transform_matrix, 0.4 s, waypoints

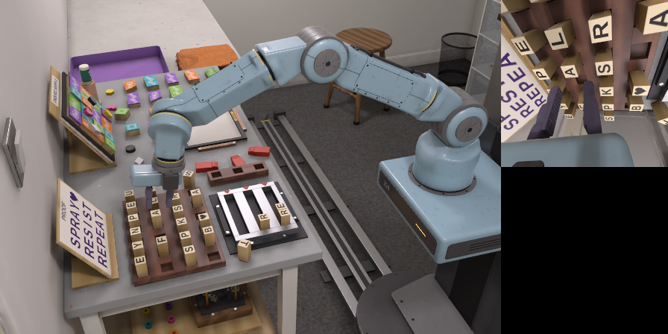R 758 21 68, 17 3 -98, -98 -3 -18, 31. Base. Camera 779 939 794, -18 -79 -58, -97 25 -3
matrix: 0.035 -0.984 0.174 0.758 -0.999 -0.030 0.035 0.021 -0.029 -0.175 -0.984 0.068; gripper: 0.031
base: 0.000 0.000 0.000

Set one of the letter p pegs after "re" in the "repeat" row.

matrix: 0.027 -0.976 0.217 0.816 -1.000 -0.026 0.010 0.013 -0.004 -0.217 -0.976 0.056
